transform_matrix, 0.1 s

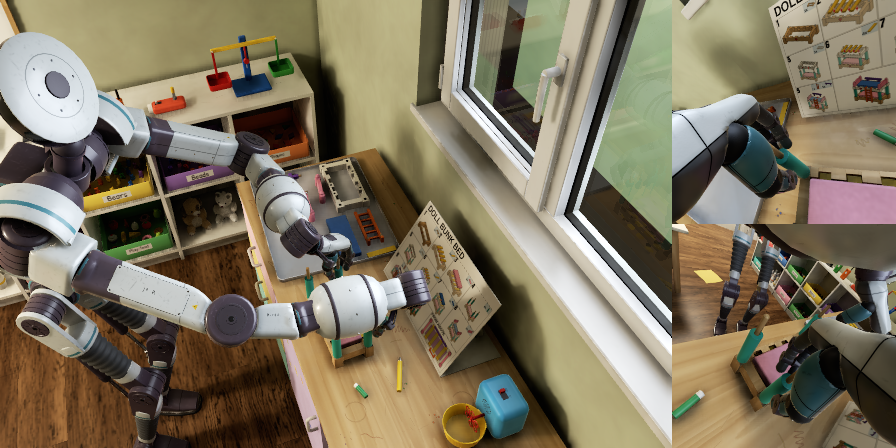R 799 -98 133, -1 -1 -100, -84 54 0, 35, tips 22 30 153, 34 86 155, 9 86 154. L 702 106 135, 0 0 -100, -58 -82 0, 35, tips 22 -30 153, 34 -85 155, 9 -86 155. Base. Camera 843 -1105 1564, -8 70 -71, 100 6 -5
right matrix: -0.538 -0.843 -0.010 0.799 -0.843 0.538 -0.010 -0.098 0.014 0.003 -1.000 0.133; gripper: 0.035; thumb: 0.022 0.030 0.153; index: 0.034 0.086 0.155; middle: 0.009 0.086 0.154
left matrix: 0.817 -0.576 0.001 0.702 -0.576 -0.817 -0.003 0.106 0.003 0.002 -1.000 0.135; gripper: 0.035; thumb: 0.022 -0.030 0.153; index: 0.034 -0.085 0.155; middle: 0.009 -0.086 0.155
base: 0.000 0.000 0.000

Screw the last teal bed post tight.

right matrix: -0.538 -0.843 -0.006 0.799 -0.843 0.538 -0.012 -0.098 0.013 -0.002 -1.000 0.133; gripper: 0.026; thumb: 0.022 0.036 0.153; index: 0.034 0.078 0.155; middle: 0.009 0.079 0.154
left matrix: 0.817 -0.576 0.001 0.705 -0.576 -0.817 -0.002 0.104 0.002 0.001 -1.000 0.135; gripper: 0.025; thumb: 0.022 -0.035 0.153; index: 0.034 -0.079 0.155; middle: 0.009 -0.080 0.155
